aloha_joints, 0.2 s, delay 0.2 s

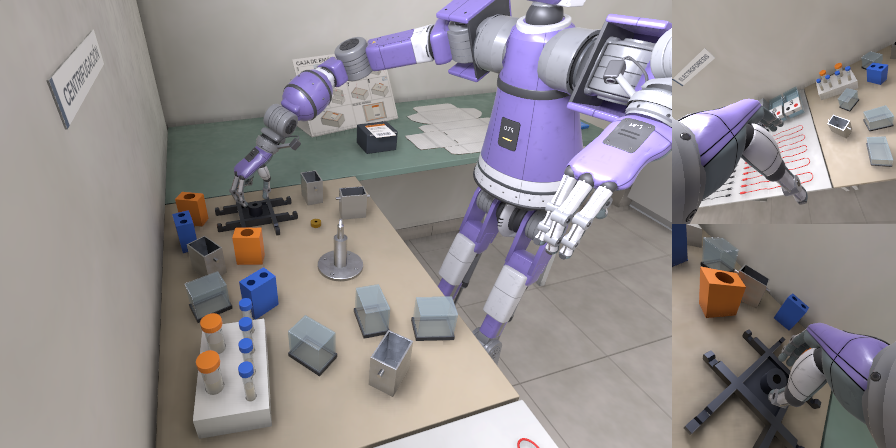R joints 75 59 -87 74 64 -33 28, 551 -385 63, 0 0 -100, 100 0 0, 48, tips 15 15 124, 24 78 126, 7 78 125, -10 40 66. L joints 115 88 -85 118 81 -75 31, 406 370 357, 0 0 -100, -100 0 0, 96, tips 15 12 123, 21 -106 124, 4 -106 125, -13 -107 122. Torso joints 526. Base. Camera 896 578 657, -44 -70 -56, -84 54 0
[2.011, 1.540, -1.479, 2.064, 1.415, -1.313, 0.545, 1.00, 0.015, 0.012, 0.123, 0.021, -0.106, 0.124, 0.004, -0.106, 0.125, -0.013, -0.107, 0.122, 1.303, 1.034, -1.517, 1.295, 1.124, -0.576, 0.485, 0.50, 0.015, 0.015, 0.124, 0.024, 0.078, 0.126, 0.007, 0.078, 0.125, -0.010, 0.040, 0.066, 0.526, 0.000, 0.000, 0.000]

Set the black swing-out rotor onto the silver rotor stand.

[2.011, 1.540, -1.478, 2.065, 1.415, -1.313, 0.545, 1.00, 0.015, 0.012, 0.123, 0.021, -0.106, 0.124, 0.004, -0.106, 0.125, -0.013, -0.107, 0.122, 1.259, 1.001, -1.518, 1.238, 1.107, -0.528, 0.495, 0.41, 0.015, 0.020, 0.124, 0.024, 0.072, 0.126, 0.007, 0.073, 0.125, -0.010, 0.040, 0.067, 0.526, 0.000, 0.000, 0.000]
